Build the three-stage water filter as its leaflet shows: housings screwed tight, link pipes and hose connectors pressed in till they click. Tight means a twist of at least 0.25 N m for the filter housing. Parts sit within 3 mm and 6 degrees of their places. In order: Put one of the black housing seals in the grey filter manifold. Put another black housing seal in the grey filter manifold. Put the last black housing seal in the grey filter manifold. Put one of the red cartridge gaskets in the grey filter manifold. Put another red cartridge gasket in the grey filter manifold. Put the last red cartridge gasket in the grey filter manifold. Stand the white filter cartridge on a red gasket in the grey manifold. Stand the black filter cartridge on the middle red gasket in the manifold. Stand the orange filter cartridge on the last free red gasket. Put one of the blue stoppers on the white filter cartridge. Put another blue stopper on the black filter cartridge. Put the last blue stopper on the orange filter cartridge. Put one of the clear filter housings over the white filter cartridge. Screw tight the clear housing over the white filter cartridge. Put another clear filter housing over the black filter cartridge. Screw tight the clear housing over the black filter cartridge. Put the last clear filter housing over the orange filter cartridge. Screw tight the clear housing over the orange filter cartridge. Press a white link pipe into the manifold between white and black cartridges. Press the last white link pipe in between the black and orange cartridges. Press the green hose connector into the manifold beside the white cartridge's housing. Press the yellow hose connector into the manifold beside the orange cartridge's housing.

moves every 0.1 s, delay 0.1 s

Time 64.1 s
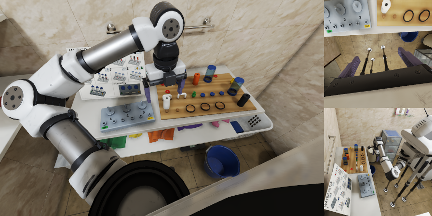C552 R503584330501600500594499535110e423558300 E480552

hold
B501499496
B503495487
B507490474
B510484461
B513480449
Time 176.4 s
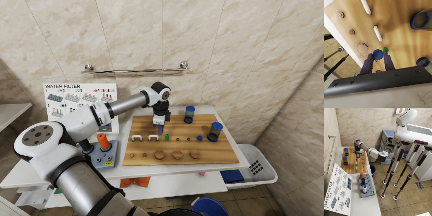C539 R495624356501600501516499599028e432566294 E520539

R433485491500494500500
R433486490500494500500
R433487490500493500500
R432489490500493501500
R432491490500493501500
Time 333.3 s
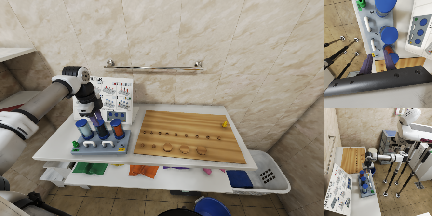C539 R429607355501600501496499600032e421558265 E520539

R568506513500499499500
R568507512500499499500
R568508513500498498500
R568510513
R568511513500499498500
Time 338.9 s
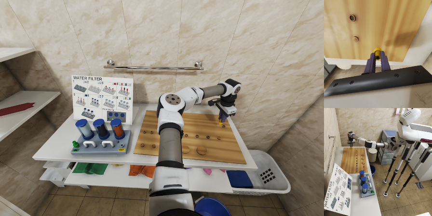C539 R589633384512599504476499597015e504570334 E520539

R440492485499489500500
R437494484500488500500
R434495483500488500500
R433495482499488500500
R432496482499487500500
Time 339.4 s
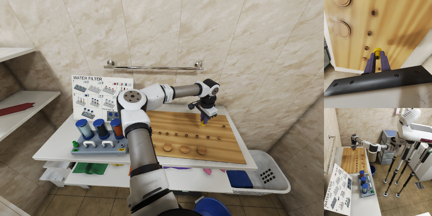C539 R558629376511599506457499590015e473562327 E520539

R432497483499487501500
R431498483500487501500
R432498483500488500500
R432498483500488500500
R432499483499487500500
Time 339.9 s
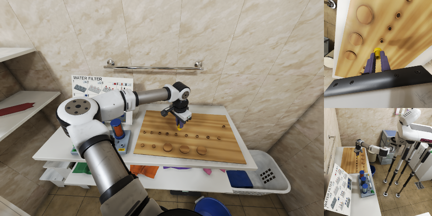C539 R522628367510599509438499578015e445558307 E520539

R432499482499487500500
R433499482500487500500
R433499483500488501500
R435499483500488501500
R438499484499488500500
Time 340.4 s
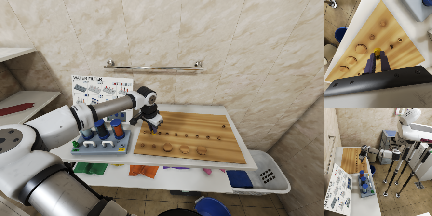C539 R486627358508599511421499562015e427556280 E520539

R441499485500489500500
R446500487500490500500
R453500488500491501500
R461500490499493501500
R469500492500495500500
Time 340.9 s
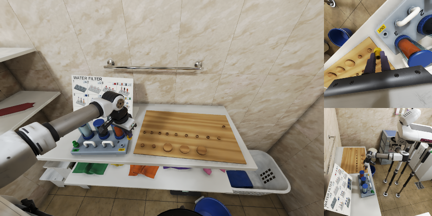C539 R456627350505599512411499546015e420557259 E520539

R481500495500497500500
R490500498500498500500
hold
R499500500
hold
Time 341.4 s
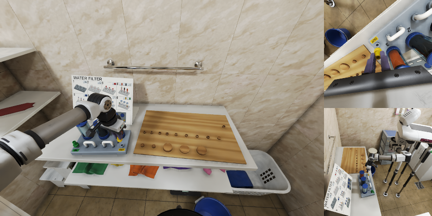C539 R446627348505599512409500540015e419557254 E520539

hold
R501506501500500501500
R501513501
R501517501
R500517500
R500514500
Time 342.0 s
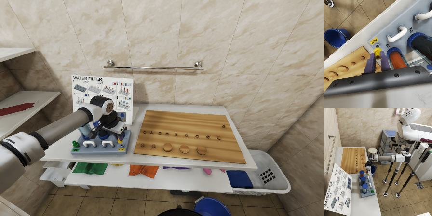C539 R447631348504599512409499540015e419559255 E520539

R501511500
R500507500
R500504500
hold
hold
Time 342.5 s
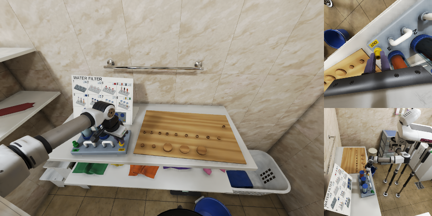C539 R447636348504599512409499540015e418561256 E520539

hold
R500502500
R500504500
R500505500
R500505500
R500504500
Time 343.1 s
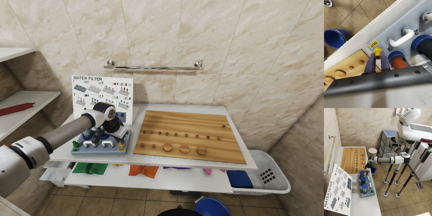C539 R447638348504599512409499540015e418562256 E520539

R500504500
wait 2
R500503501
R500501501
R500500500
R500499500
hold
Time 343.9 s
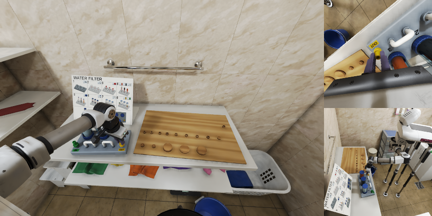C539 R447638348504599512409499540015e418562256 E520539

hold
R500500500
R500501500500500500517
hold
hold
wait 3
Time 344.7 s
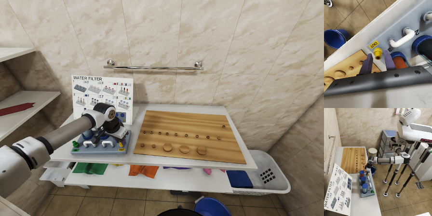C539 R447638348504599512409499540032e418562256 E520539

R500498500
R500489500
R501478498
R507470491498500501500
R513467484496500501500
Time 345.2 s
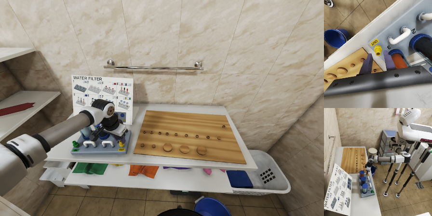C539 R447632348504599512409499540032e419560255 E520539

R517465478495500502500e503487491
R519465475495500502500e501494490
R519468475495500501500e503490492
R517473478495500501500e502493494
R512482484496500501500e500501499
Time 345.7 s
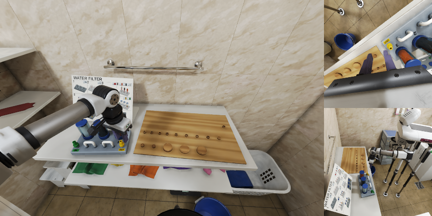C539 R456615336501600503409499540032e421552250 E520539

R507490491497500501500e498506501
R503496496
hold
hold
hold
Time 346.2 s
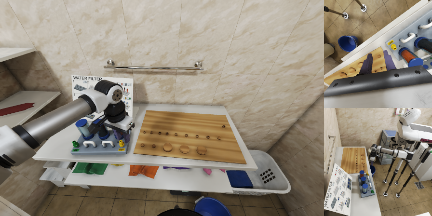C539 R459610332500600500409500540032e420553250 E520539

hold
hold
hold
hold
hold
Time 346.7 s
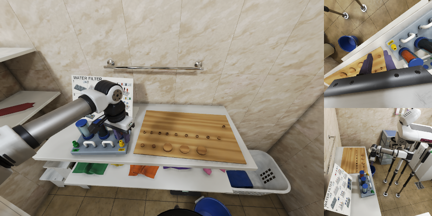C539 R459611332500600500409500540032e420553250 E520539

done
